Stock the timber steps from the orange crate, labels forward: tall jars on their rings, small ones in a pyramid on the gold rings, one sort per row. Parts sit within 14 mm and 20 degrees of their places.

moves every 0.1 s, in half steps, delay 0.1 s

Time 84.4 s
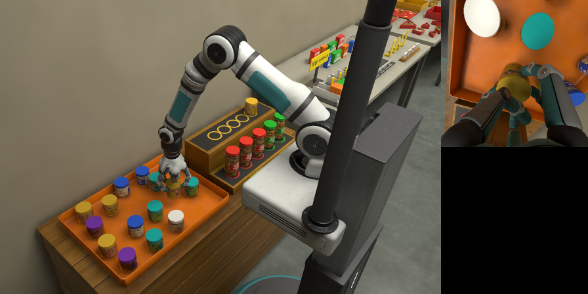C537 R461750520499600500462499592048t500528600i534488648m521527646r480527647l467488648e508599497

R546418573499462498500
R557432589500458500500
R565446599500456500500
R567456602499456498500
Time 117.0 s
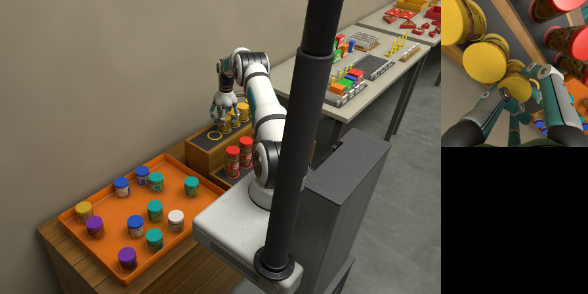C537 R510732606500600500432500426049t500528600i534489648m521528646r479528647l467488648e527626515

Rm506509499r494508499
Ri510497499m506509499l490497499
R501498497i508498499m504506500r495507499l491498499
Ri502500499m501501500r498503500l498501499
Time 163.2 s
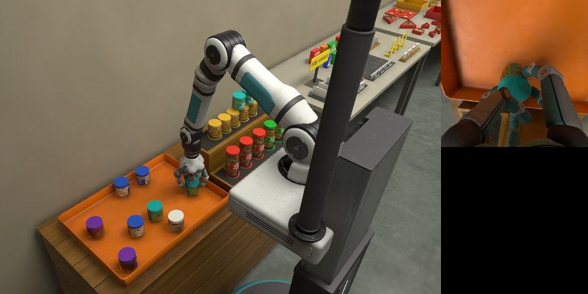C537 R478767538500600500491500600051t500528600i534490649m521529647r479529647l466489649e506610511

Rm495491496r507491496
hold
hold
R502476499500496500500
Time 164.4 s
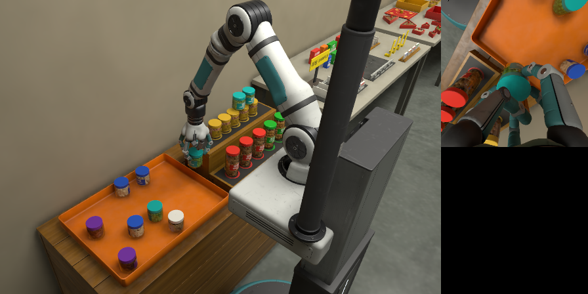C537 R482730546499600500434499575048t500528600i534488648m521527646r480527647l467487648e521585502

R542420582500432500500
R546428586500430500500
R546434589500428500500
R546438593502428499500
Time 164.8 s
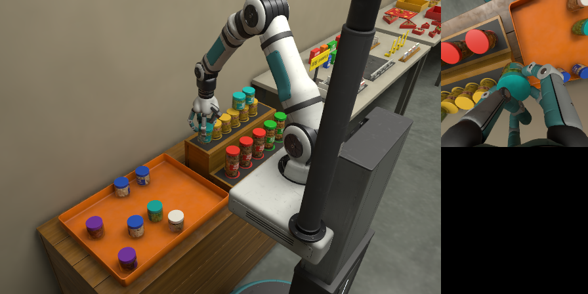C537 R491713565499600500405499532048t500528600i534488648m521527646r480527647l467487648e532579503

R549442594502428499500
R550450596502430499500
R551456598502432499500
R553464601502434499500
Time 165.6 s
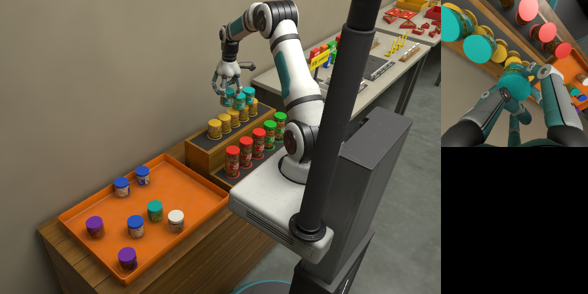C537 R512697607500600499421499438048t500528600i534488648m521527646r480527647l467487648e542589519

R511548519502472499500
R504546502502478499500
R501534497503484501500
R498518497503492501500
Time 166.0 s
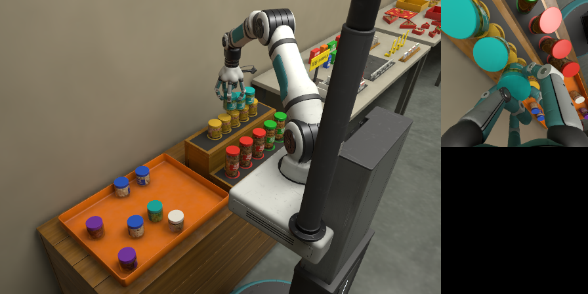C537 R515707612500600499435500424048t500528600i534488648m521527646r480527647l467487648e543596526

hold
R501498497500500500500
hold
hold
R503508501500494500500
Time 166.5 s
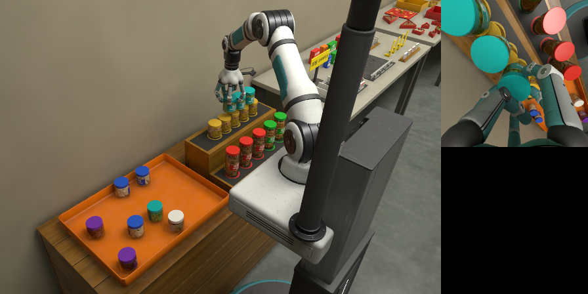C537 R514709612500600500437500422048t500528600i534488648m521527646r480527647l467487648e542597526

R505520504500488500500
R504520502
R502512499503496501500
hold
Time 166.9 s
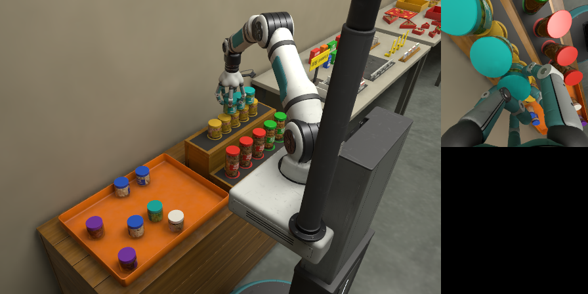C537 R515712613500600499441500419048t500528600i534488648m521527646r480527647l467487648e542600528

R501500497500500500500
hold
hold
Ri507498500m507510500r493510500l490497500
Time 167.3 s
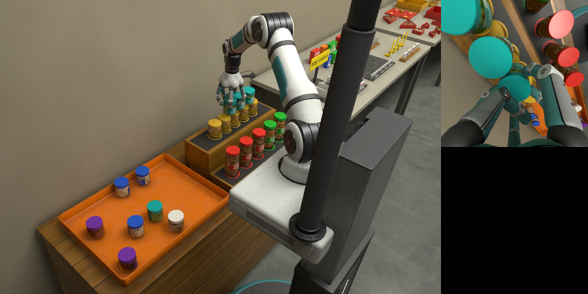C537 R515713612500600500442500419048t500528600i534488648m521527646r480527647l467487648e542600528

Ri512496500m506509499r494509499l489496499
Rr494508499
Ri509497500m505506500r495507500l491497500
Ri501500499m501502501r498503500l498501500
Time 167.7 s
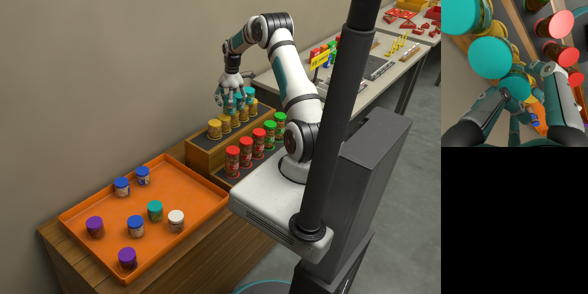C537 R515713612500600500442500419060t500528600i543486648m526535645r474534646l459484647e542600528

Rr500501500
Ri497501498r501499500l502502499
Ri498501499
Rm499499500l501501499
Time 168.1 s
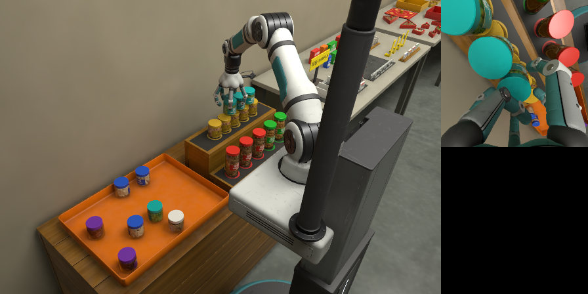C537 R515713612500600500442500419064t500528600i544485647m527537646r473537646l456485647e542600528

hold
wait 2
R501476497500502500500
R499454494500508500500
R491450480500516500500
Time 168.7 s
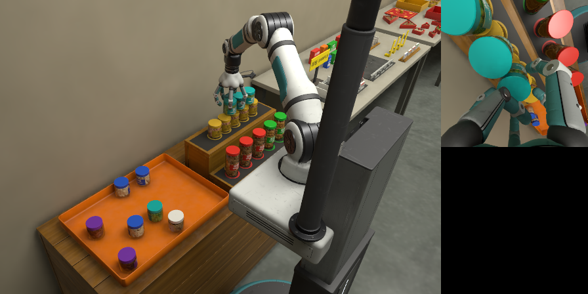C537 R515711612500600500441500419063t500528600i543486647m527536646r473536646l457486646e542599527

R478460462500522500500
R458480434500534500500
R444498410500546500500
R437510397500554500500
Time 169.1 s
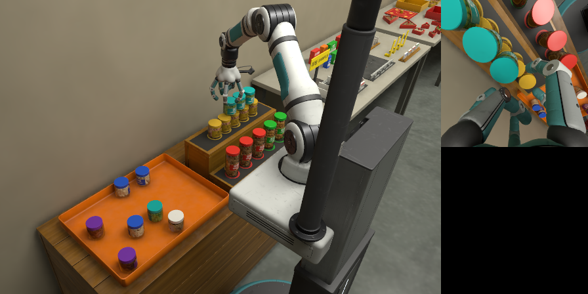C537 R510704604500600500427500431063t500528600i543486647m527536646r473536646l457486646e541591521

R437518396500558500500
R437526397498560501500
R437532400498562501500
R437536400498564501500
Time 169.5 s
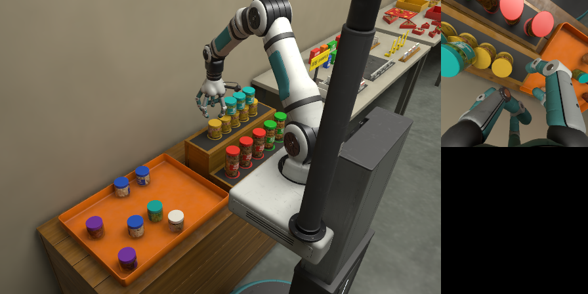C537 R495708582500600500405500468063t500528600i543486647m527536646r473536646l457486646e535583510

R438536399498566501500
R439538401500568500500
R440540403501568502500
R440542403499566503500
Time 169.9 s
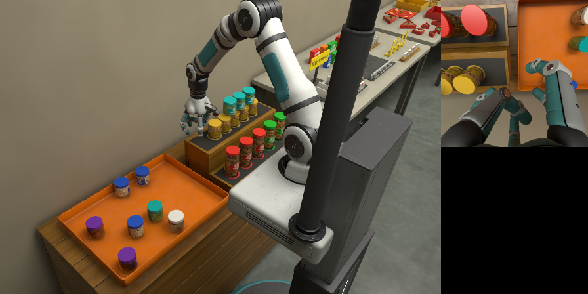C537 R481716560501600500402501518063t500528600i543486647m527536646r473536646l457486646e527582503

R440544403498566501500
R441548404498566501500
R442548406499566503500
R443550408499564503500
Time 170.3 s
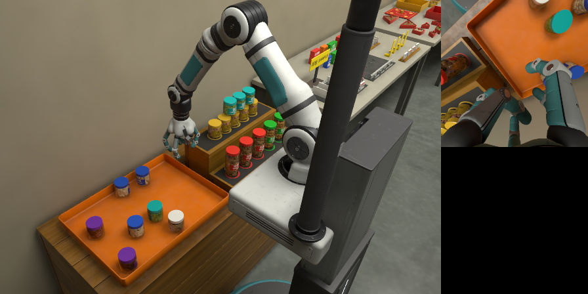C537 R467727538501600500423500564063t500528600i543486647m527536646r473536646l457486646e516585497

R443552408498562501500
R444558410498560501500
R446560413501556502500
R454562423501550502500
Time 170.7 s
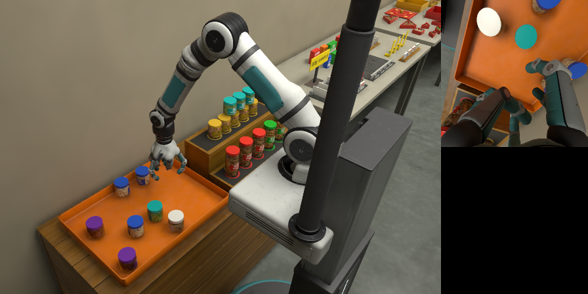C537 R454739517501600500461500592063t500528600i543486647m527536646r473536646l457486646e504592490

R462560437499542503500
R477550460498530501500
R492534482498518501500
R499516494499508503500
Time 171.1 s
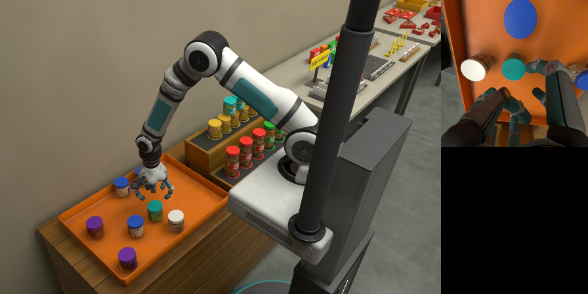C537 R445752503501600500491500600063t500528600i543486647m527536646r473536646l457486646e494602484

R502504499
hold
hold
hold
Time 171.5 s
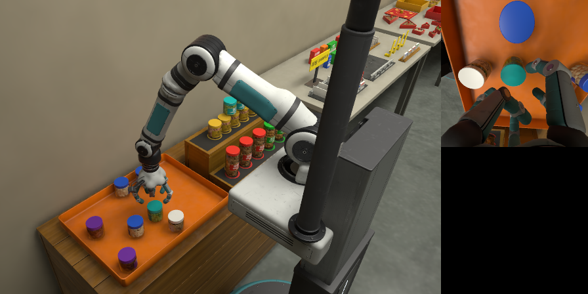C537 R445755502500600500495500600063t500528600i543486647m527536646r473536646l457486646e493604484

hold
hold
R504496502
hold
R503498501
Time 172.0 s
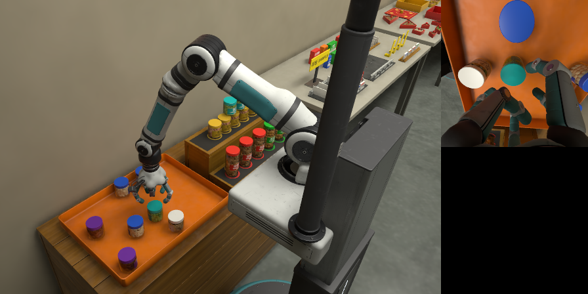C537 R445755503500600500495500600063t500528600i543486647m527536646r473536646l457486646e493604484

hold
hold
R503526498
R504552495
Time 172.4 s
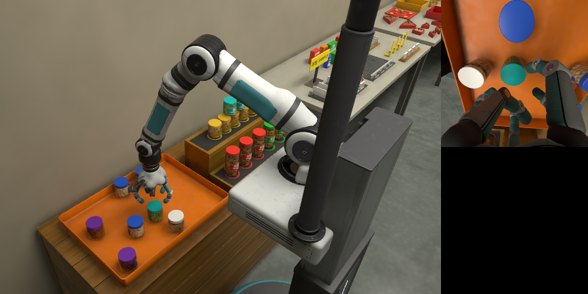C537 R445755503500600500495500600063t500528600i543486647m527536646r473536646l457486646e493604484

R504554495
R503542498
R502526499
R502514499
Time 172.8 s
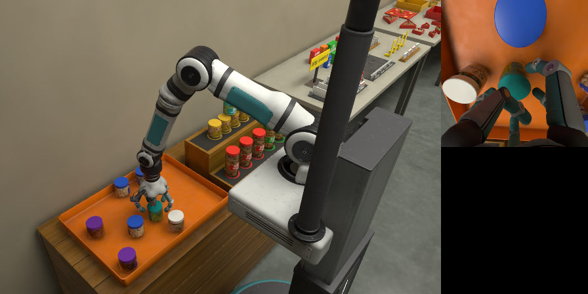C537 R445767502500600500495500600063t500528600i543486647m527536646r473536646l457486646e489612485

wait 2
R503498501
hold
Ri489504500m494492500r506492500l510503500
Rl510503501
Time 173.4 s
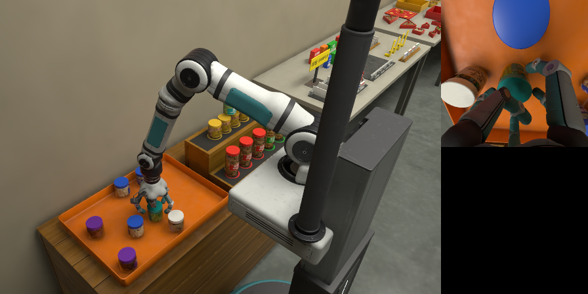C537 R445768502500600500495500600063t500528600i543486647m527536646r473536646l457486646e488614486

Ri489504500l510504501
Ri492502499l508503500
Ri489503498r502498500l510504498
Ri487503497m498497500r503496500l513504497
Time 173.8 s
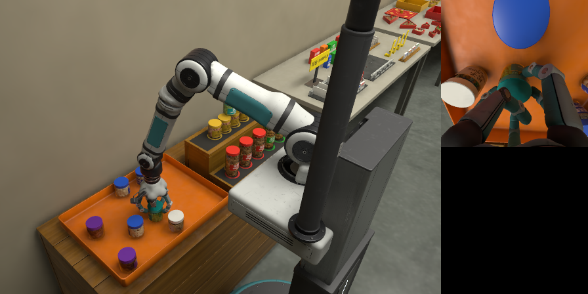C537 R445768502500600500495500600051t500528600i534489648m522529647r478530647l465489648e488614486

Ri486503497m496496500r504495500l514504496
Ri485503496m495495500r505493500l516504496
Ri483503494m494494499r506492498l518504493
Ri482504493m494493498r506491497
hold
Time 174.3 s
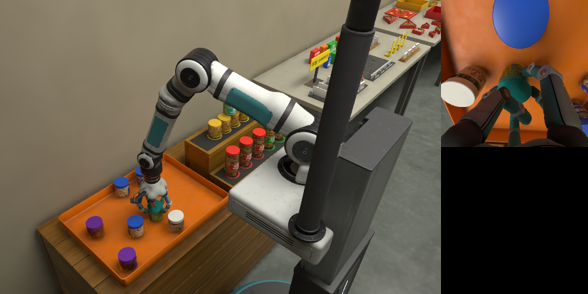C537 R445768502500600500495500600050t500528600i533489648m521529648r479529648l466489649e488614486

hold
R503474498500496500500
R505446502499490498500
R513416518500474500500
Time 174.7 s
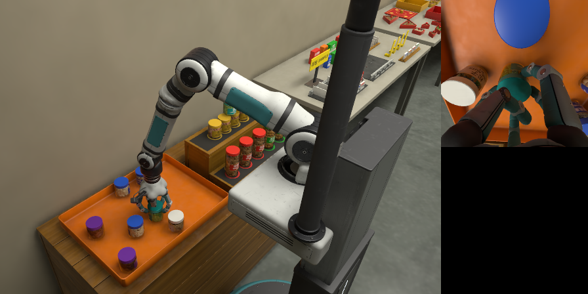C537 R445766502500600500494500600049t500528600i533489648m520528648r479528648l466488648e489612485

R524398539498458501500
R535398558498448501500
R546410573500442500500
R551420582501438497500
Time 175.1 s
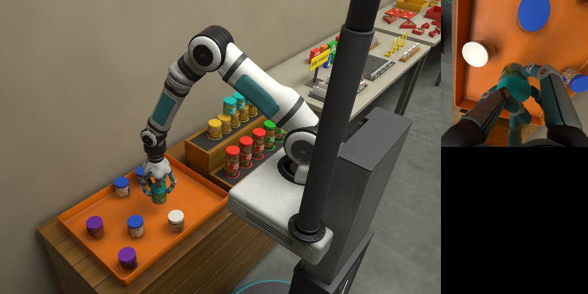C537 R450746510499600500466500594049t500528600i533488648m520528648r479528648l466488648e499596487

R554426587501436497500
R556432590500436500500
R558436594500434500500
R560440595502430499500
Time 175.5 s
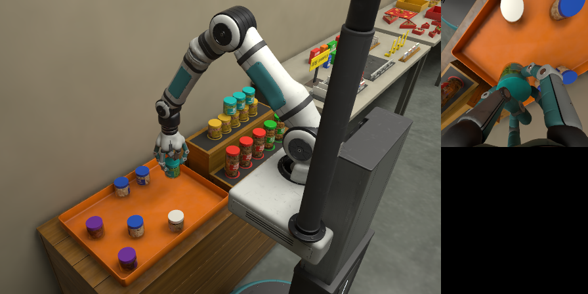C537 R461730529500600499426500567049t500528600i533488648m520528648r479528648l466488648e512586493

R561442596502430499500
R560446597502430499500
R561450599502430499500
R561452599502432499500
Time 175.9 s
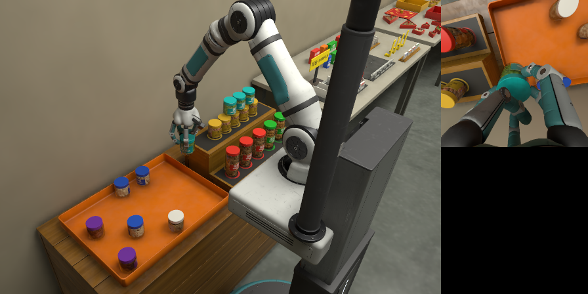C537 R474717550500600500402500520049t500528600i533488648m520528648r479528648l466488648e524581499

R563454600501432497500
R563458600501434497500
R563460600500436500500
R562464601500438500500
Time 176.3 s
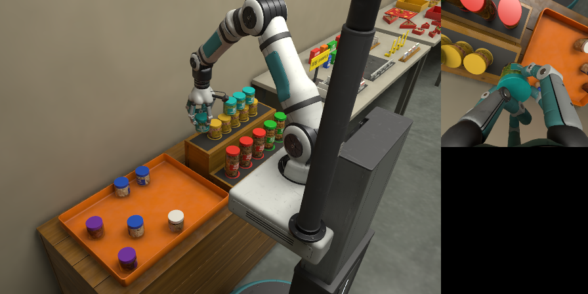C537 R488707572501600500405501469049t500528600i533488648m520528648r479528648l466488648e532581506

R561470596502442499500
R553480582502452499500
R541490564502464499500
R524508539503474501500
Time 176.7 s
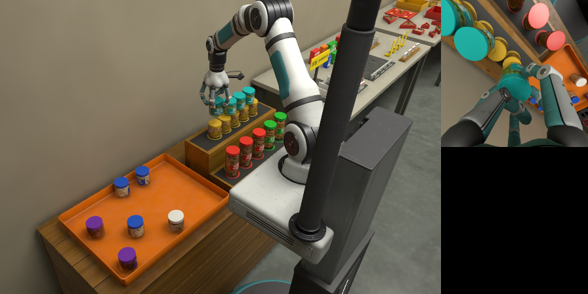C537 R501701594500600500427500432049t500528600i533488648m520528648r479528648l466488648e538586514

R512526516503480501500
R504534502500484500500
R501534497500486500500
R501520497
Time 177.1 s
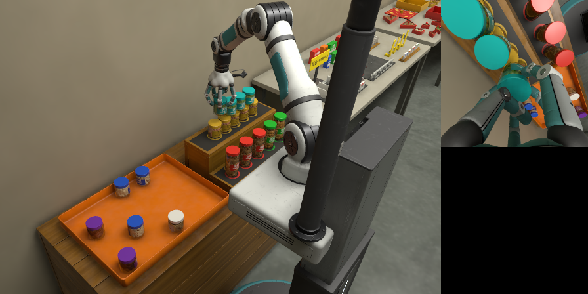C537 R504706599500600500439500421049t500528600i533488648m520528648r479528648l466488648e538590519

R501504497
hold
hold
hold
hold
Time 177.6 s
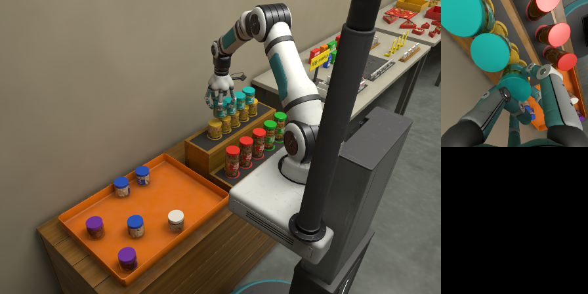C537 R504709599500600500442500419049t500528600i533488648m520528648r479528648l466488648e538591520

R500498496
hold
hold
hold
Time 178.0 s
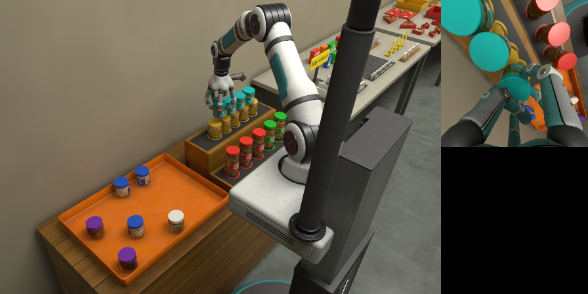C537 R504709599500600500442500419049t500528600i533488648m520528648r479528648l466488648e538591520

R503510501
R505520504
R505520504
R503512501
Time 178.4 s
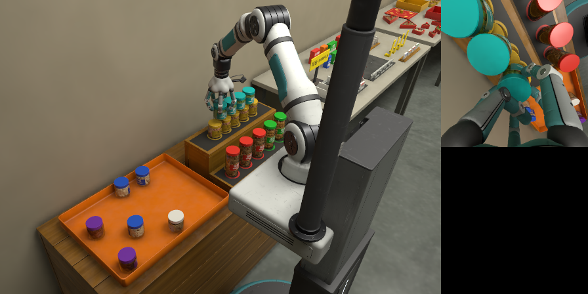C537 R504712600500600500442500419049t500528600i533488648m520528648r479528648l466488648e538593521

R502504499
hold
R501500497
hold
Ri509497500m506508500r494508500l493498500
Ri511497500m507510500r493509500l488496500
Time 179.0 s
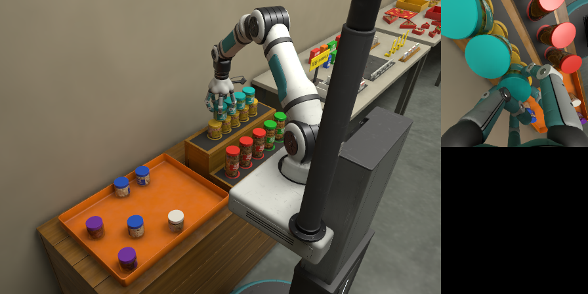C537 R504714600500600500442500419048t500528600i533488648m520527648r479527648l466488648e537594522

Ri511497500r493509500
Ri510497500m505507500r495507500l491497500
Ri503500499m501502499r499502499l499500499
Ri500501499m500500499r501500499l502502499
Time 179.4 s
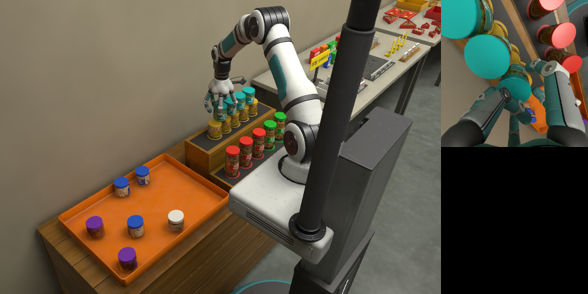C537 R504714600500600500442500419063t500528600i543485648m527537648r472536648l455484648e537594522

Ri498501499m499499499
Rl502501499
hold
Ri499500499r501500500
hold
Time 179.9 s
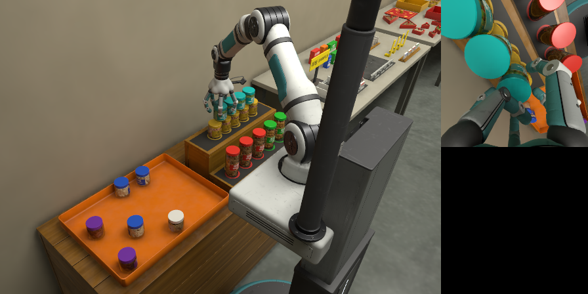C537 R504714600500600500442500419063t500528600i543486647m527536647r473537647l458486647e537594522

hold
R501474497500498500500
R498452497500494500500
R482450485500490500500
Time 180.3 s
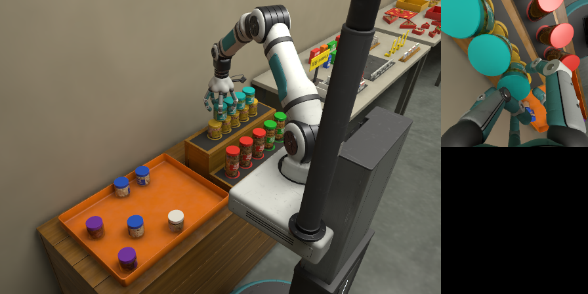C537 R504710600500600500443500418063t500528600i542486646m527536647r474537647l458486647e538593521

R461464472500486500500
R436482456500480500500
R418500445500474500500
R411512440500472500500
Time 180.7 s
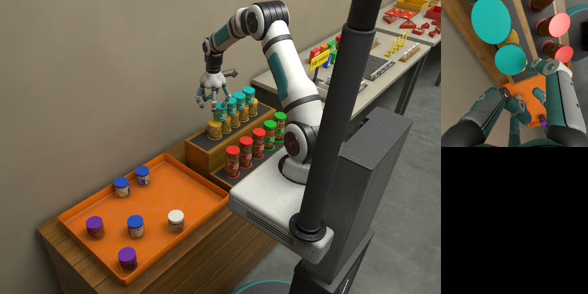C537 R493704593500600500454500411063t500528600i542486646m527536647r474537647l458486647e535588516

R413522439500472500500
R415528440500470500500
R415530440498468501500
R415532443498468501500
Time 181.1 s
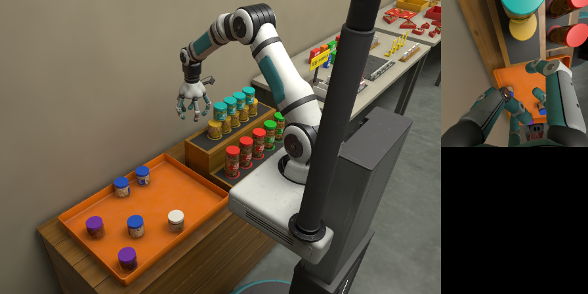C537 R474710579501600501475501403063t500528600i542486646m527536647r474537647l458486647e525590511

R415536443500468500500
R417536443501466502500
R419538442499466503500
R418540445499466503500
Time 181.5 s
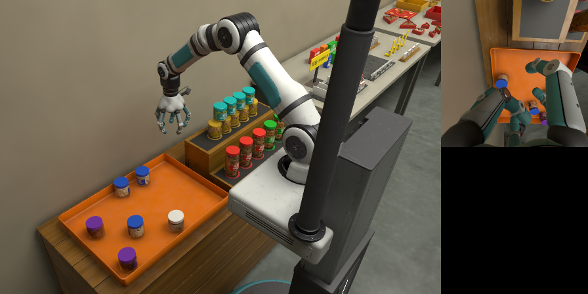C537 R454718567501600500501500400063t500528600i542486646m527536647r474537647l458486647e515595508

R418544445500466500500
R418544445500468500500
R421546446501468502500
R424548447499468503500
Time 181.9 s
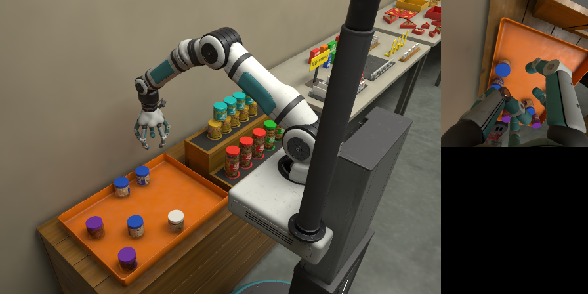C537 R435728554501600500526500404063t500528600i542486646m527536647r474537647l458486647e503605504

R424550447499470503500
R425554448501472502500
R427558452500472500500
R433560455498474501500
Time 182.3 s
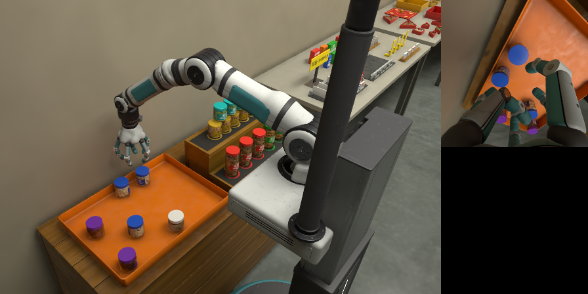C537 R418741543501600500548500412063t500528600i542486646m527536647r474537647l458486647e493619500

R443562461499478503500
R465552474501482502500
R483538487501488502500
R495518496
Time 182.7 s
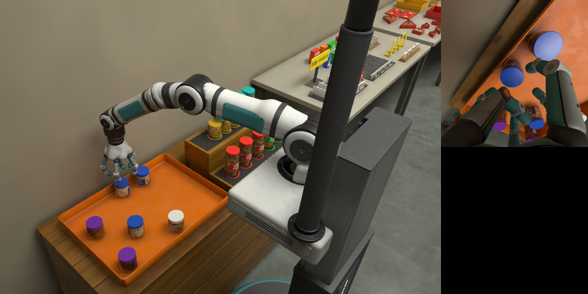C537 R407753535501600500562500421063t500528600i542486646m527536647r474537647l458486647e486638496

hold
hold
hold
hold
hold
